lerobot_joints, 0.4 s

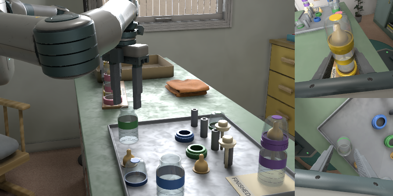R joints 86 64 -79 130 93 -97 28, 453 -319 128, 0 0 -100, 62 -79 0, 62. L joints 80 59 -98 115 137 -42 105, 486 114 92, -13 -86 -50, -99 15 0, 55. Torso joints 613. Base. Camera 259 -1221 442, 26 91 -31, 96 -28 -2
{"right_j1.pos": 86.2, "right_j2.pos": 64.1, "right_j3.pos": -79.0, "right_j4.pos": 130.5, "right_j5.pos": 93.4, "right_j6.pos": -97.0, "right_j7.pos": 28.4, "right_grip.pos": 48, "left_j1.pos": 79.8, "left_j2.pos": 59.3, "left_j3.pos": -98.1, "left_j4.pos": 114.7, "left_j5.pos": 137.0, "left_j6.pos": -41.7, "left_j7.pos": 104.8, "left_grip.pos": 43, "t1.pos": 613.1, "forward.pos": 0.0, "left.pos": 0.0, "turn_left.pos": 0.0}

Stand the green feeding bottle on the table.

{"right_j1.pos": 84.3, "right_j2.pos": 64.3, "right_j3.pos": -79.8, "right_j4.pos": 130.6, "right_j5.pos": 91.1, "right_j6.pos": -95.6, "right_j7.pos": 28.0, "right_grip.pos": 48, "left_j1.pos": 77.3, "left_j2.pos": 58.6, "left_j3.pos": -99.2, "left_j4.pos": 113.4, "left_j5.pos": 137.0, "left_j6.pos": -40.2, "left_j7.pos": 101.6, "left_grip.pos": 39, "t1.pos": 613.8, "forward.pos": 0.0, "left.pos": 0.0, "turn_left.pos": 0.0}
